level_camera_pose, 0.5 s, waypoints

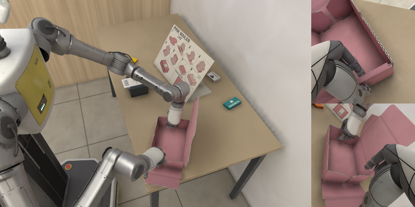R -7 911 462, 7 99 8, 66 -10 75, 69, tips 9 -8 134, 16 109 135, 6 47 81, -11 44 71. L 78 1048 773, -4 94 34, 16 -33 93, 0, tips 17 -38 131, 19 -58 132, 7 -49 67, -11 -47 60. Base. Camera 1884, 0 75 66, 100 0 0
R498728366507599508566490575069t500500500i500500500m500500500r500500500 L520762443496594534516467593000t500500500i500500500m500500500r500500500 B500500500

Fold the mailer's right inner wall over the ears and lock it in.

R499732343507599511554487583041t504521500i500480500 Lt504463479i503522489m500501501r500500501
